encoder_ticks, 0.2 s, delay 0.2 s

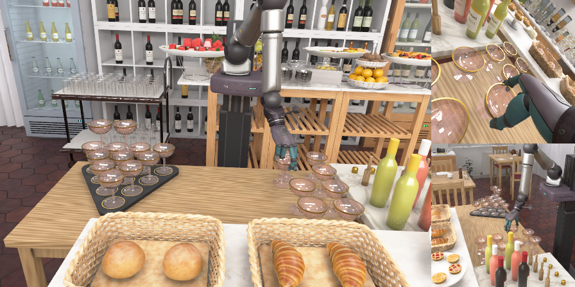R joints -29 54 1 118 -2 -28 -1, 441 243 126, 0 0 -100, 84 54 0, 81, tips 15 -2 125, 24 99 127, 6 90 125, -10 40 59, -21 40 53. Torso joints 816. Base. Camera 1530 151 639, -91 -14 -39, -17 98 4
1721,2657,2062,3385,2022,1728,2032,81,15,-2,125,24,99,127,6,90,125,-10,40,59,-21,40,53,816,0,0,2048

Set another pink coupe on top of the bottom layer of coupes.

1852,2576,2031,3481,2002,1711,2074,66,15,17,126,23,91,128,6,78,124,-10,42,57,-21,41,52,816,0,0,2048
